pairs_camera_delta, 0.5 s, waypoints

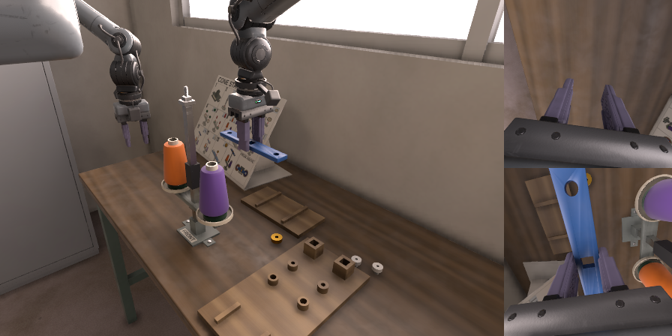R -3 -60 785, 0 88 47, -75 31 -58, 32. L -362 -86 1026, -1 89 46, 87 -22 44, 42. Base. Camera 528, 1 -89 -46

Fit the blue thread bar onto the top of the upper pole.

R: position x=-94 y=-122 z=-115 rotation rx=-0.7 ry=+0.8 rz=+0.7 grip=-32 | L: position x=+0 y=+0 z=+0 rotation rx=+0.1 ry=-0.1 rz=+0.0 | base forward=+0 left=+0 turn_left=+0.0
